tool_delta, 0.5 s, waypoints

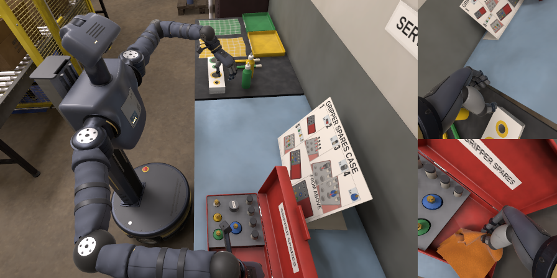R 67 803 116, -24 97 0, 97 23 4, 0, tips 13 31 125, 21 47 124, 3 47 125, -13 47 122, -28 49 109. L 54 738 1004, 1 100 0, -85 1 53, 48, tips 15 -15 124, 21 -78 125, 4 -78 125, -13 -79 122, -28 -81 109. Base. Camera 880, -3 78 63, 100 4 0

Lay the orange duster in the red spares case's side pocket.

R500559531501499500499t503513497i499494497m501496498r500501500l500500500 L500500500t500500500i499500500m500500500r500500500l500500500 B500500500
